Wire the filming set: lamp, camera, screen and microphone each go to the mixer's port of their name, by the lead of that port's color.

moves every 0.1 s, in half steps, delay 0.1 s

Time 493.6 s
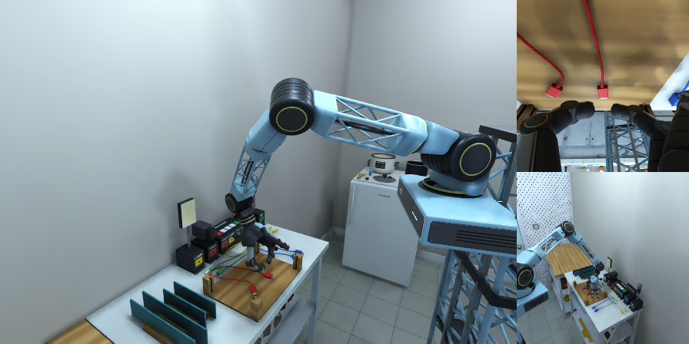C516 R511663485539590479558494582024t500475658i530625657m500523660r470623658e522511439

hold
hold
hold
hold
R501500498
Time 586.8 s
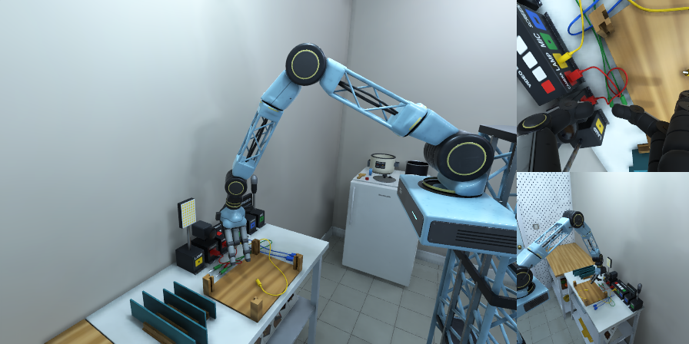C516 R472648504488598519549522415028t500473658i530624657m500524660r470625657e536481472

R488504473505468483500
R489504474503468482500
R489504474503468482500
R488506473503466482500
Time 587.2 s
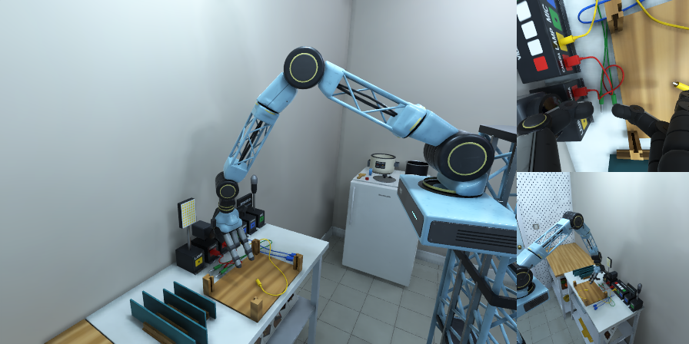C516 R469649498496598520570517431028t500473658i530624657m500524660r470625657e535484471

R488510471503466482500
R489516476503468482500
R489522480501468483500
R493530486499468482500
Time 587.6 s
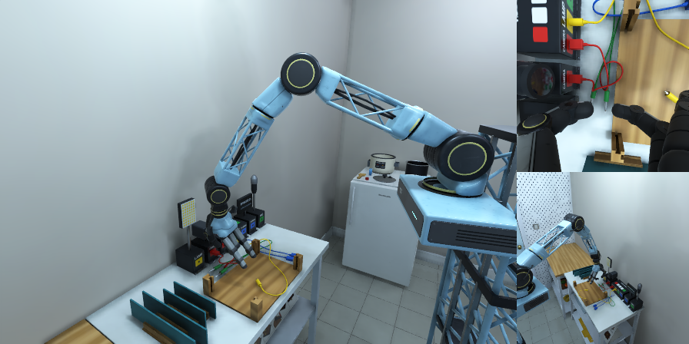C516 R467651493504597523586508450028t500473658i530624657m500524660r470625657e532491471

R498534495499468482500
R499538497499468482500
R498542499499470482500
R498548499499476487500
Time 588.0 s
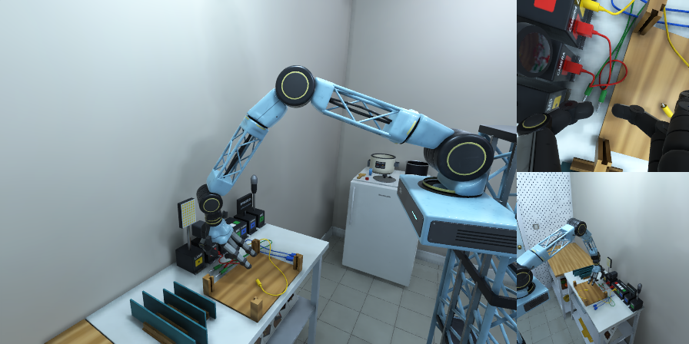C516 R467659491512596524596495472028t500473658i530624657m500524660r470625657e528501474

R499548502499486491500
R500530500499494497500
R500510500500498500500
hold
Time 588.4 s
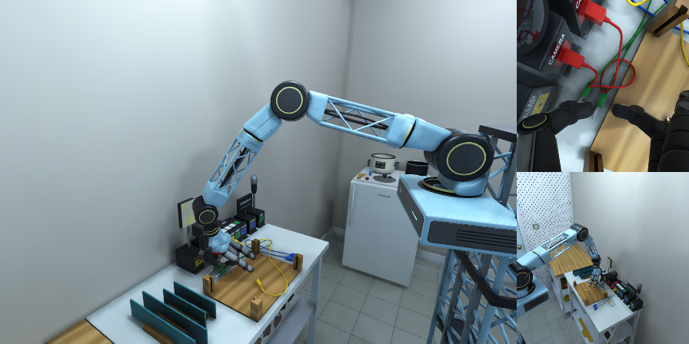C516 R466666492515596525598489482028t500473658i530624657m500524660r470625657e526508475

hold
Rt500503500m500498500
R500504500t500504499m500498499r500499501
R500506500t500507498i500498502m500493497r500496504
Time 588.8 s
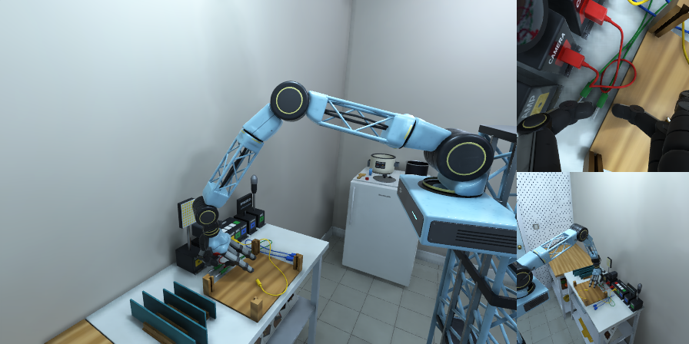C516 R466666492515596525598489482026t500474658i530624657m500524660r470625657e526508475

R500510500500502500500t500500499i500500499m500499500r500499500
R499510502t500503499i500499501m500494498r500499501
R499510502502502501500t500498501i500502498m500501502r500502498
R499508502t500499501i500504496r500505496
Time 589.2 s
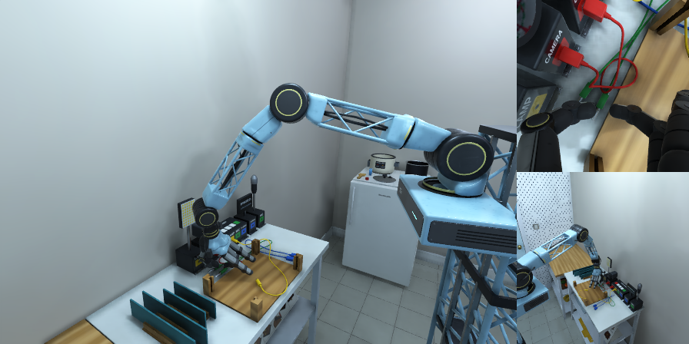C516 R466669492515596525598489481018t500478657i530621660m500519658r470621660e525510474

R500508500500502500500i500503497
R499508502i500503497r500502498
R499508502i500504496m500501500
R500508500
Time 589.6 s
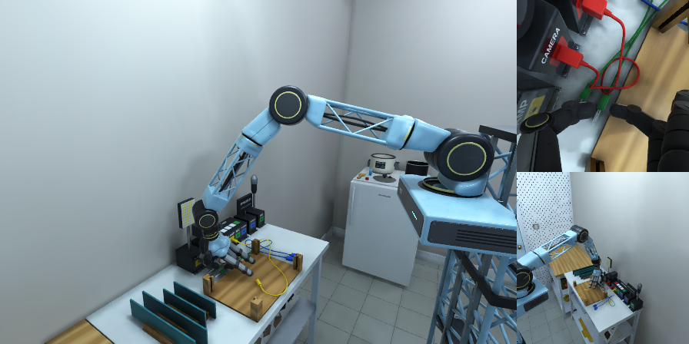C516 R466670492516596525597489480021t500477658i530622660m500521660r470624657e525511475

R501508498
R502508501
R502508501i500503497
R500508500
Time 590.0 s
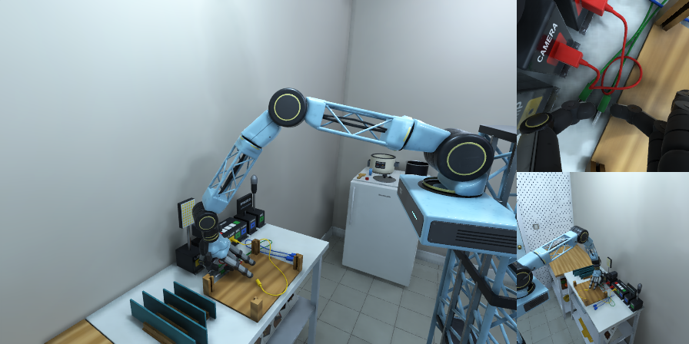C516 R466672492516596525597489480021t500477658i530622659m500521660r470624657e525513475

R500506500
R500506500
R500506500
R500506500
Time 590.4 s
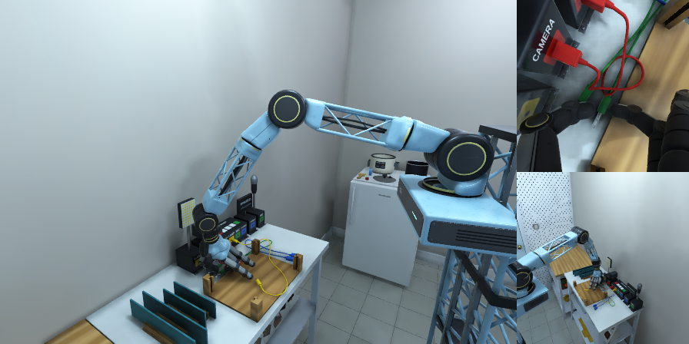C516 R466674492516596525597490480021t500476658i530621660m500521660r470624657e524514474

R500506500
R500508500
R500500500500500500500
hold
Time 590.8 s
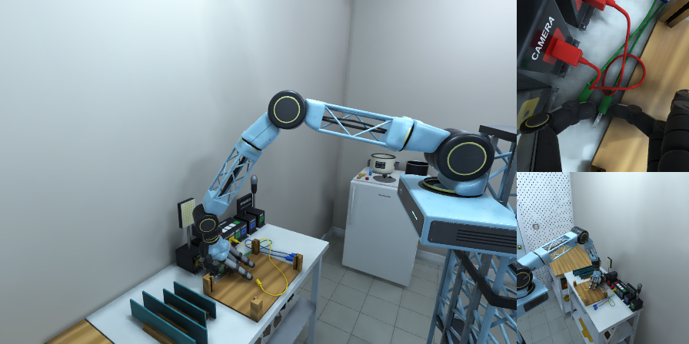C516 R466674492515596525597490480021t500477657i530621660m500522660r470624657e524514474

Rt500499501
R502500501i500503497
hold
hold
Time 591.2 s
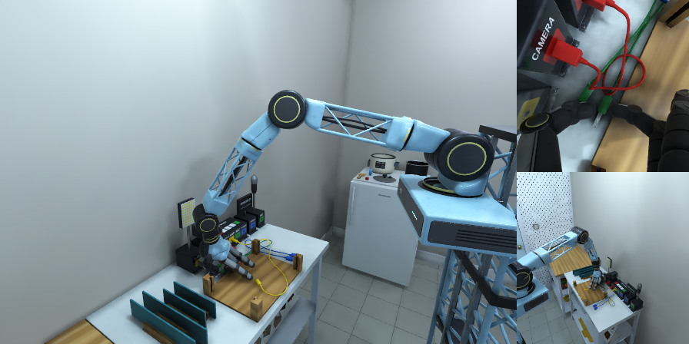C516 R466674492515596525597490480021t500477658i530621661m500521660r470624657e524514474

R502502501502500501500t500501500i500504496m500498500
R502504501503500503500t500505500m500495500
Rm500495500
R500504500m500495500
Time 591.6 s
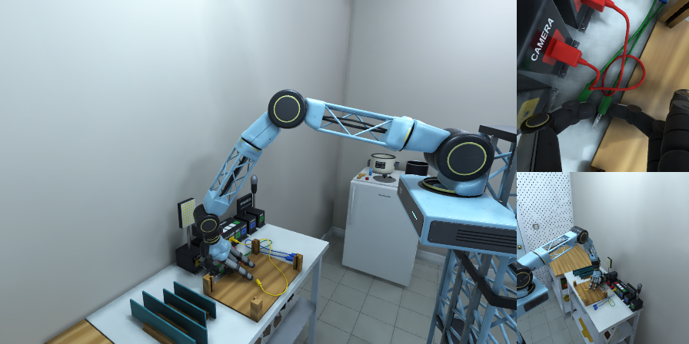C516 R466674492513596526598492480018t500479658i530620661m500520660r470624657e524513473

Rt500504500m500495500
R500506500m500495500
Rt500503500m500501500
Rt500499500m500499500
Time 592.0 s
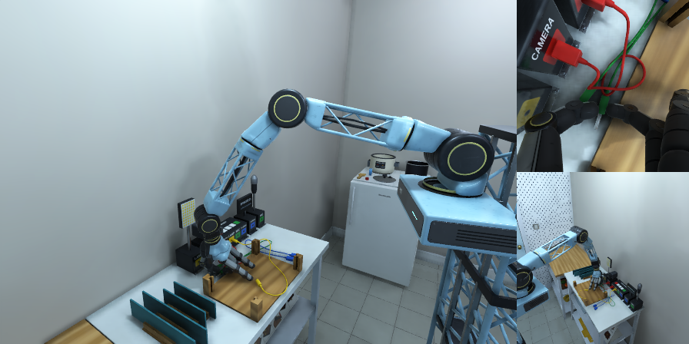C516 R466674492513596527598493480009t500482658i530620661m500514660r470624657e524513473

Rt500503498i500503497m500493496r500497502
Rt500507496i500499500m500485492r500493506
R502504501t500511494i500496503m500481489r500493506
Ri500494504m500483490r500492506
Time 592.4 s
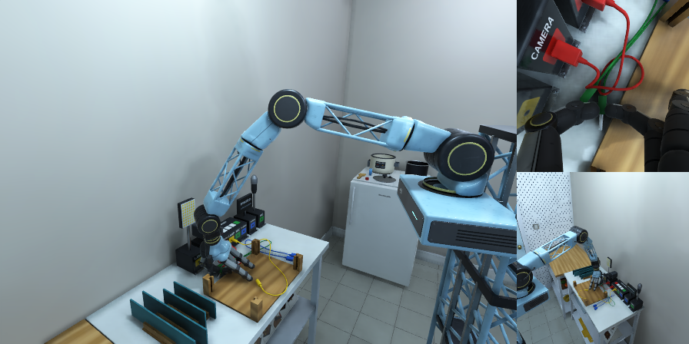C516 R466674492513596526598493480007t500483657i530616664m500513659r470622659e524513473

Rt500512493i500496503m500482490r500492506
Ri500498502r500492506
Rm500483490r500492506
Ri500500499
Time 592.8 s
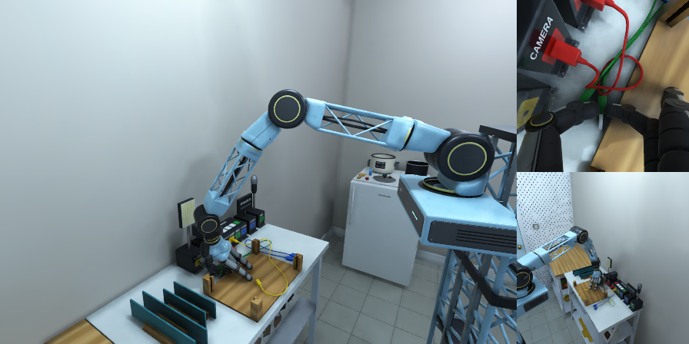C516 R466674492514596526598492480006t500483658i530608670m500512660r470620661e524513473

hold
Ri500496502r500492506
R500502500i500492504
R497492497
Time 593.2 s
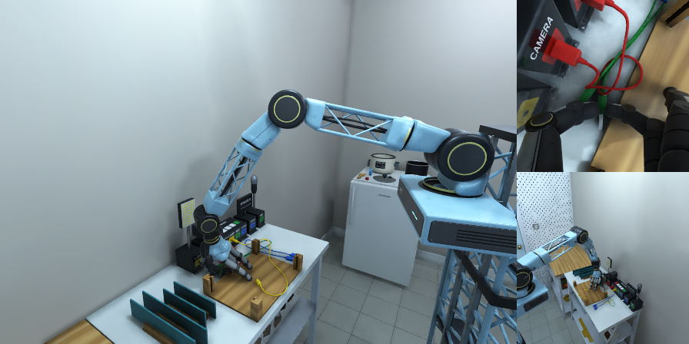C516 R466674492514596526598491480006t500483658i530606671m500512660r470619661e524513473

R496484489i500493504
R502476481i500493503r500492506
R515476474499498502500r500492505
R530480470493488501500r500492505
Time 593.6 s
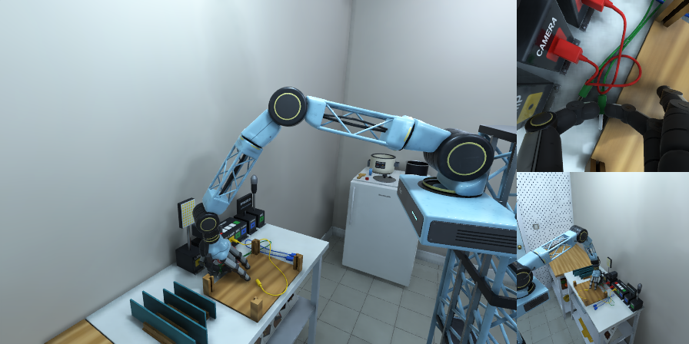C516 R467670489513596526598492480006t500483658i530597676m500512660r470611668e525509471

R542488468486476503500r500492505
R548496468483472504500r500492505
R549500471485474504500r500492504
R545506471490484502500
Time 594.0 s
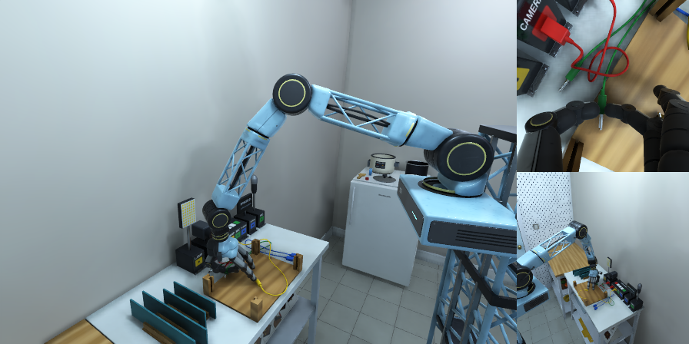C516 R475668482508598519600493497006t500483658i530594676m500512660r470603673e529499476

R539514475496494500500
R525522476r500494503
R514528482
R509528489
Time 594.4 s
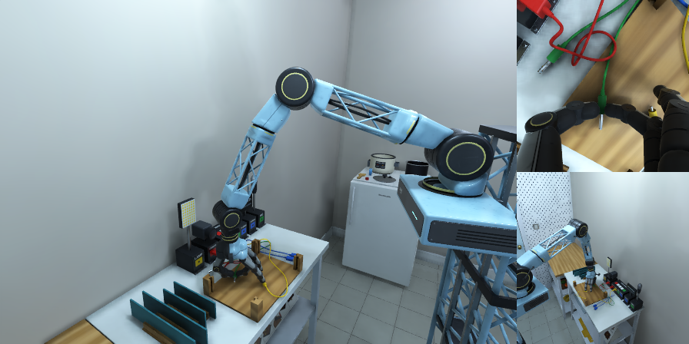C516 R482669478509598516600490503006t500483658i530594676m500512660r470602673e529499476

R507528494
hold
R506526496
hold
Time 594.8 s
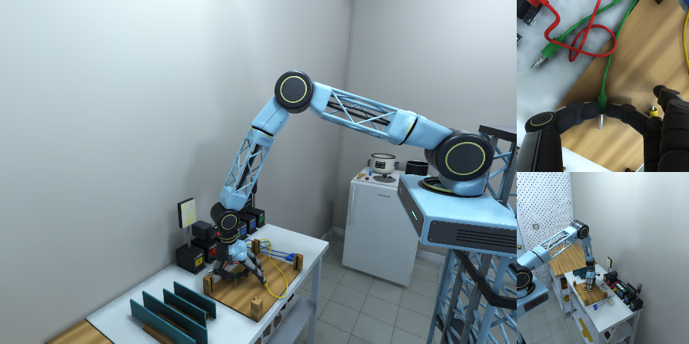C516 R482670477512598515599487504006t500483658i530594676m500512660r470601673e529501479

hold
Rt500511494m500483490r500494503
Rt500505498m500492496r500497501
Rt500499500m500499500r500500501
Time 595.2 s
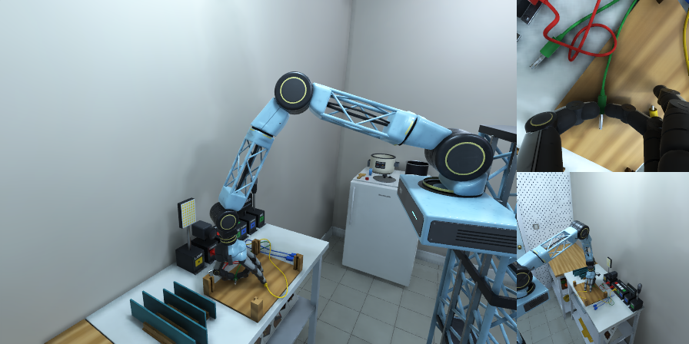C516 R482670477513598514599487504006t500483658i530594676m500512660r470601673e529501479

Rm500501500r500500501
R507522494r500498501
Rt500498500m500502500
Rt500497500m500503500r500491505
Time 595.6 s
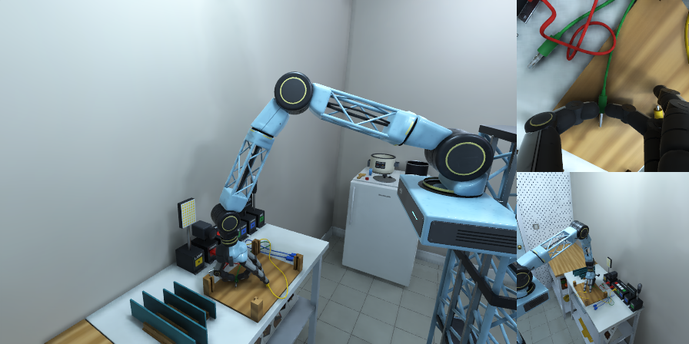C516 R482671477512598515599488504008t500482658i530594676m500513660r470609668e529501478

Rt500494500i500506497m500507500r500495503
Ri500518491m500507500r500501500
Ri500520489m500506500r500505497
Ri500519488r500511492
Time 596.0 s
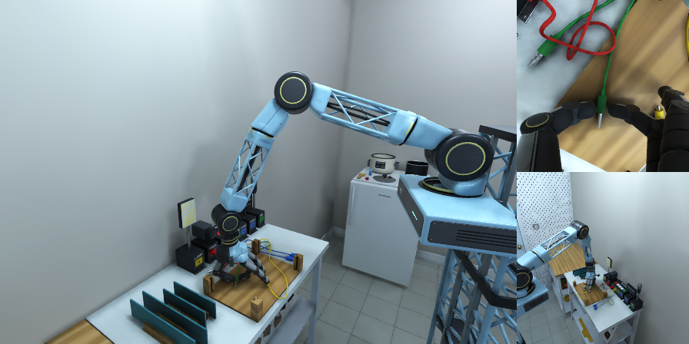C516 R483672477511598515599488504020t500477658i530609669m500520660r470616664e529501477

Ri500512491r500510492
Ri500509492r500506495
Ri500506495r500504497
Ri500504496r500502498
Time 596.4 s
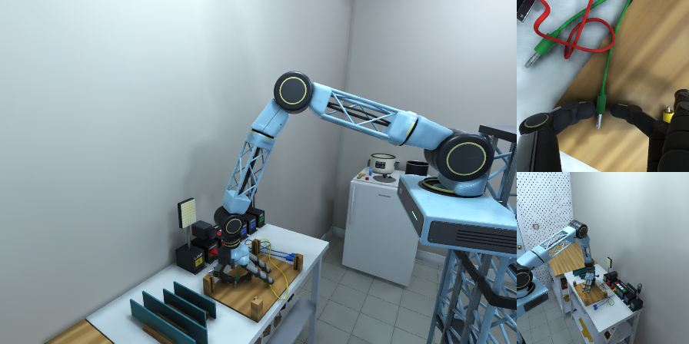C516 R483673476508598516600492502022t500476658i530622659m500522660r470628654e528501474

R499494502r500500499
R499484502499500502500t500500501r500498502
R501482503490500502500i500505496r500499501e513484530
R502488505477502503500i500505496e525492574
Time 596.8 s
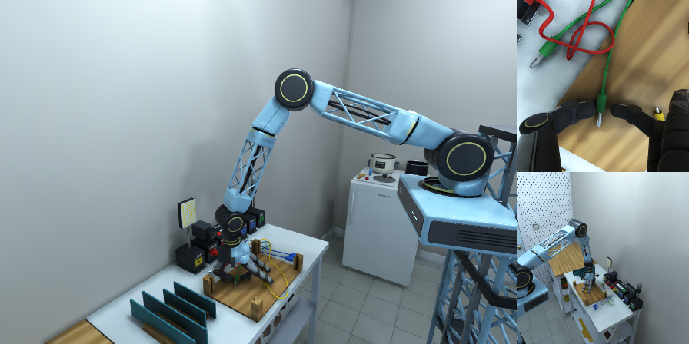C516 R482671476506599515600493502022t500476658i530620661m500522660r470624657e529499474

R502492510471502503500r500500499e535504611
R501492509468502504500
R501494507468502504500r500501499
R501496507470500504500r500503497
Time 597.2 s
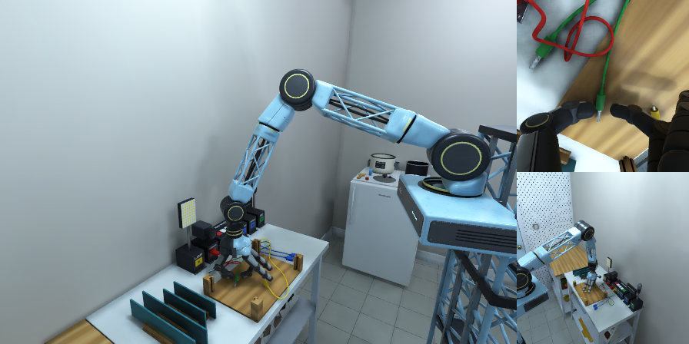C516 R483669477504600495600496502022t500476658i530624657m500522660r470621660e535499492

R501496507470500504500r500503497e556546624
R501496507472502503500r500504496e566560631
R501498507473502502500r500503497e572578631
R501498509475502502500r500503497e579590625
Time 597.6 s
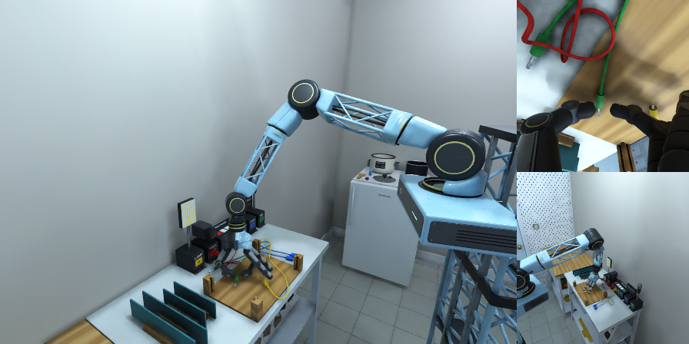C516 R483668478502597474600498502022t500476658i530625657m500522660r470621660e549511524

R501498509475502502500r500503497e585600617
R501498507474502504500e588610605
R501496509475502502500r500503497e588616590
R501498507484500502500e564586558
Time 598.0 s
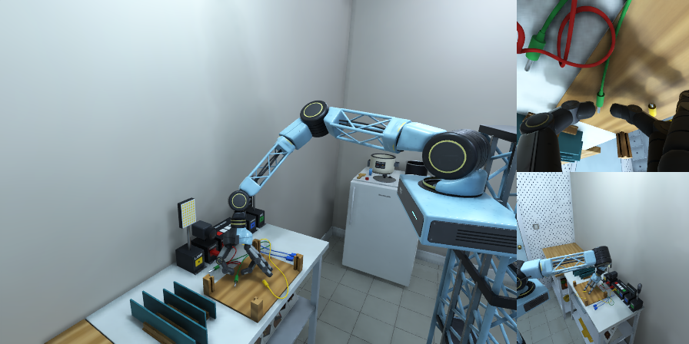C516 R483667479501591458600500501022t500476658i530625657m500522660r470619662e566533545

R498500504493500501500r500503497
Rr500503497
Rr500506494
hold
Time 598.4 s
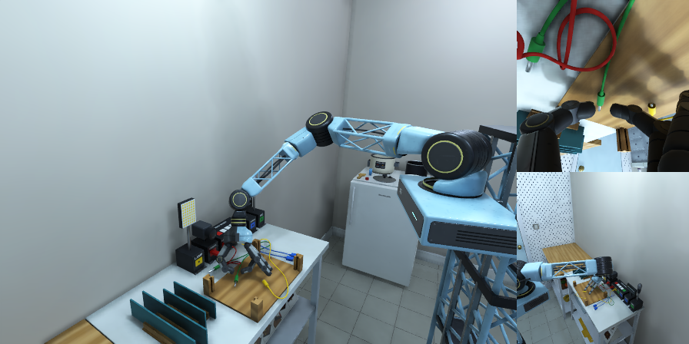C516 R483667479500589455600500501022t500476658i530625657m500522660r470617663e569538548

hold
R500500500500504500500
R500502500499510497500e507508505
R498502504498514495500
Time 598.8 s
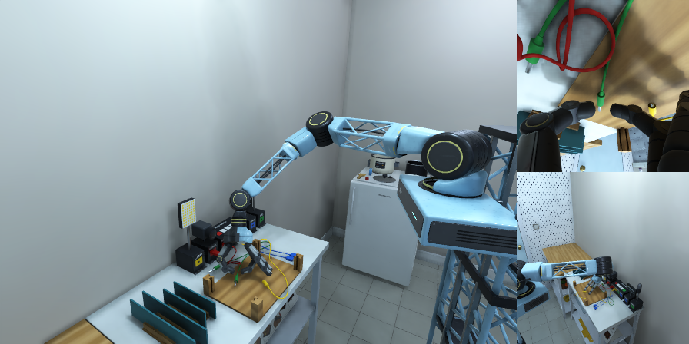C516 R483667479499589455600499497022t500476658i530625657m500522660r470619662e570538548

R497504503496516494500e513522510
R495502502496518494500
R497504501496518494500
R497504501497514497500
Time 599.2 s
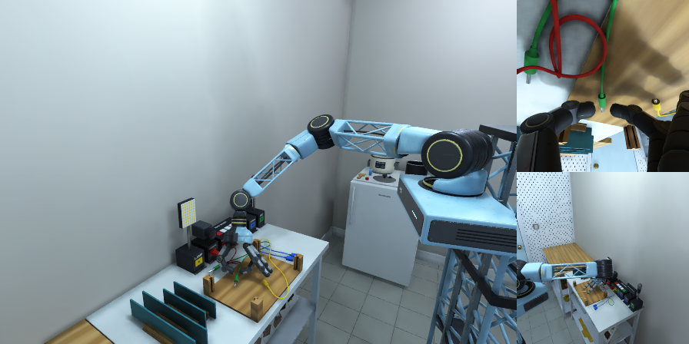C516 R482668480498588453599495485022t500476658i530625657m500522660r470619662e572541550

R498506499
R500508500500502500500
R500508500
R500508500
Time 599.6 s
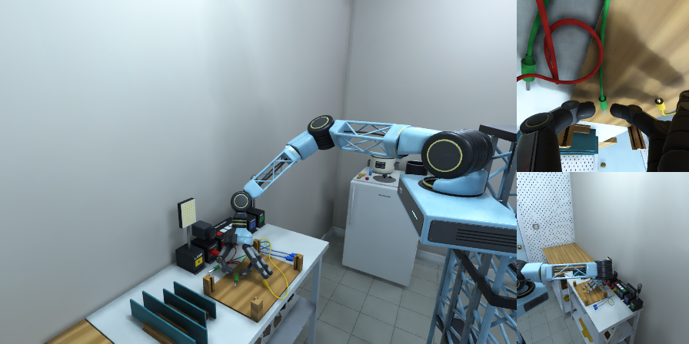C516 R482670480497588452598494482022t500476658i530625657m500522660r470619662e572542550

R500508500
R500508500
R500508500
R500506500
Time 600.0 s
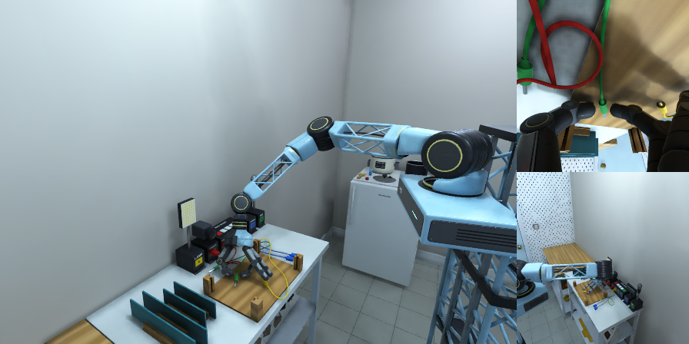C516 R482671480497588452598494482022t500476658i530625657m500522660r470619662e571543549

R500504500e500508500
R500504500e500506500
R500506500e498508499
R500508500e500508500
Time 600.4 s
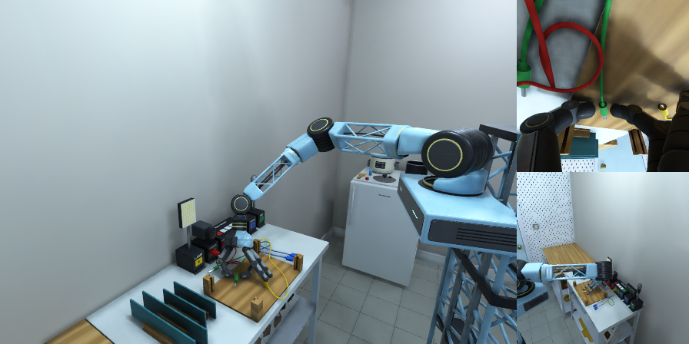C516 R482673480497588452598494482022t500476658i530625657m500522660r470619662e571545549

R500506500i500501499e500506500
R500508500e502508501
R500500500t500499500
Ri500499501
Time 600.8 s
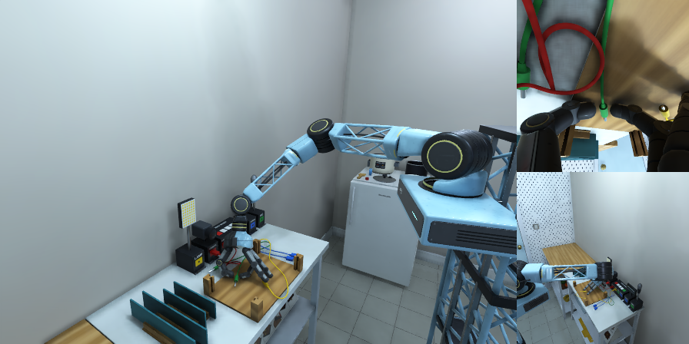C516 R482673480497588453598494482021t500477657i530626656m500522660r470619662e572545549

hold
hold
hold
Ri500500499
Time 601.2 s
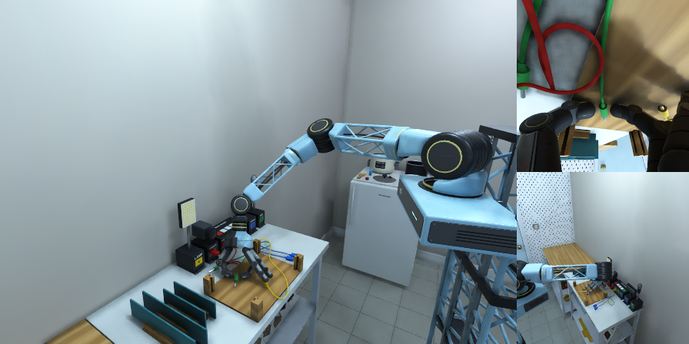C516 R482673480497588453598494482022t500476658i530626656m500522660r470619662e572545550

hold
Rt500503500i500499501m500497500
Rt500505500m500495500
R501502498m500495500
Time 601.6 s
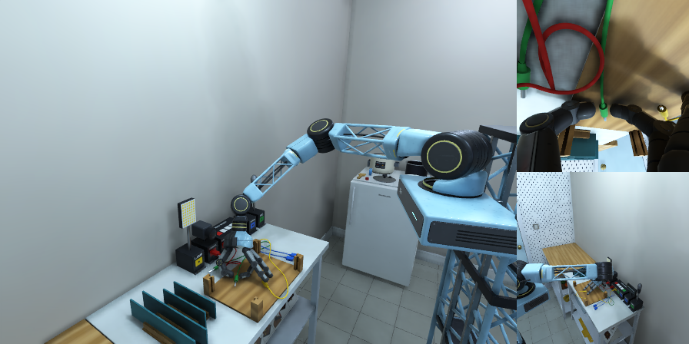C516 R482673480497588453598494482018t500478658i530626656m500519660r470619662e572545550

Rt500504500m500495500
R500502500t500503500m500495500
Rt500503500m500495500
Rt500503500m500495500
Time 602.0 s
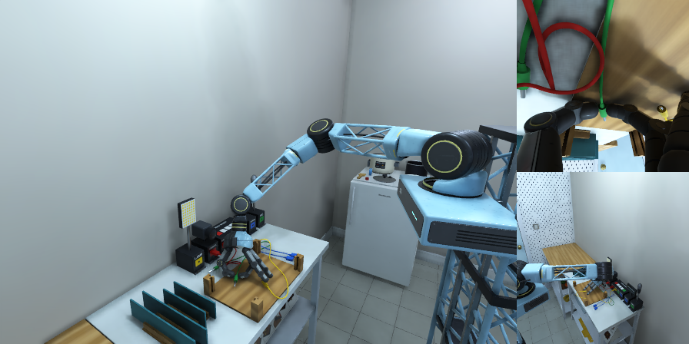C516 R482673480497588453598494482009t500482658i530626656m500514660r470619662e571545549

Rt500500499m500498499
Rt500504497i500496504m500491494r500503497
Rt500508495i500492507m500485490r500499500
Rt500510494m500482489r500496503
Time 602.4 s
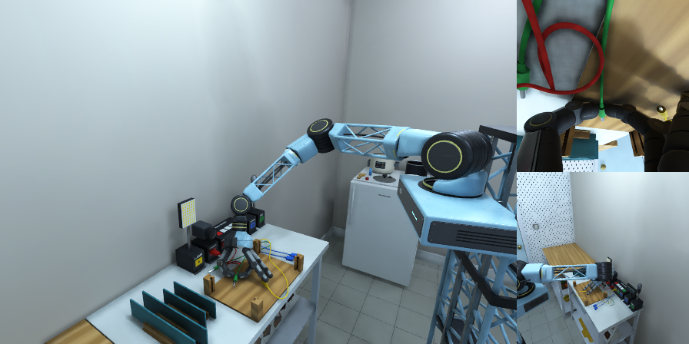C516 R482673480497588453598494482007t500482657i530625657m500512660r470617664e571545549

R500502500i500489509m500483490r500495504
R499500497t500516491i500489509m500475483
R499496497t500520487i500488509m500469476r500499501
R498486499t500521487i500488509m500468476r500498501
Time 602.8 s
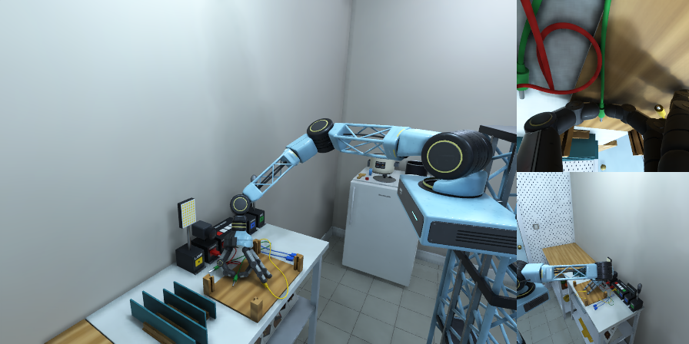C516 R482672480498588453598492482006t500483657i530618662m500512660r470611668e571545549

R498474499t500522486m500467474
R498462499i500494504r500498501
R500448500t500520487m500467475r500495503
R503436499499504502500t500517489i500501499m500471479r500493504
